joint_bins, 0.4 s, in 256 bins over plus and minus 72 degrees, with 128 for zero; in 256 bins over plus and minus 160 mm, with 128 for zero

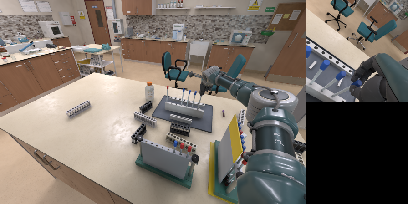R joints 99 66 -109 49 74 -51 43, 598 -677 212, 5 -4 -100, 63 -78 6, 4, tips 16 40 123, 22 59 123, 3 59 121, -10 40 66, -21 39 59. Torso joints 897. Base. Head -29 35. Camera 131 -50 655, 71 -39 -58, -48 -88 0

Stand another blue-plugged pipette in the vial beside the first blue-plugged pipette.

136 128 132 128 126 119 123 0 128 128 128 128 128 128 128 128 128 128 128 128 128 128 128 128 128 128 128 128 128
